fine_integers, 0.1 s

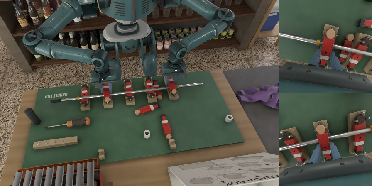R 400 -202 878, 0 0 -100, -9 -100 0, 30. L 426 127 877, 0 0 -100, -9 -100 0, 32. Base. Camera 1049 -197 1655, -60 15 -79, 24 97 0
40047,-20233,87841,31351,-1461,-34,2972,42572,12740,87741,-31341,1456,76,3167,0,0,0

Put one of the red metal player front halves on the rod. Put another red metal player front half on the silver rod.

40077,-20222,87774,31345,-1456,49,4472,42524,12757,87654,-31332,1456,103,3939,7,3,0
